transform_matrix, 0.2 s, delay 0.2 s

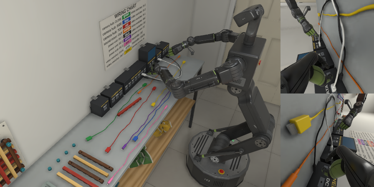R 656 -270 889, 83 0 -55, 0 100 0, 10, tips 15 29 124, 15 64 126, 7 43 74, -10 40 66, -21 39 59. L 655 68 889, 83 1 -56, -1 100 0, 9, tips 15 -29 124, 15 -64 126, 7 -43 74, -10 -40 66, -21 -39 59. Base. Camera -97 1438 1911, 41 -67 -62, -86 -52 -1
right matrix: -0.551 0.001 0.834 0.656 0.002 1.000 0.000 -0.270 -0.834 0.002 -0.551 0.889; gripper: 0.010; thumb: 0.015 0.029 0.124; index: 0.015 0.064 0.126; middle: 0.007 0.043 0.074; ring: -0.010 0.040 0.066; little: -0.021 0.039 0.059
left matrix: -0.559 -0.011 0.829 0.655 -0.007 1.000 0.008 0.068 -0.829 -0.001 -0.559 0.889; gripper: 0.009; thumb: 0.015 -0.029 0.124; index: 0.015 -0.064 0.126; middle: 0.007 -0.043 0.074; ring: -0.010 -0.040 0.066; little: -0.021 -0.039 0.059
base: 0.000 0.000 0.000

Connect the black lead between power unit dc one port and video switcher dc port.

right matrix: -0.554 0.011 0.833 0.657 0.009 1.000 -0.007 -0.270 -0.833 0.003 -0.554 0.889; index: 0.015 0.065 0.126; middle: 0.007 0.043 0.073; little: -0.021 0.039 0.060
left matrix: -0.559 -0.024 0.829 0.654 -0.014 1.000 0.019 0.066 -0.829 -0.001 -0.559 0.890; thumb: 0.015 -0.028 0.124; index: 0.015 -0.065 0.126; middle: 0.007 -0.044 0.073
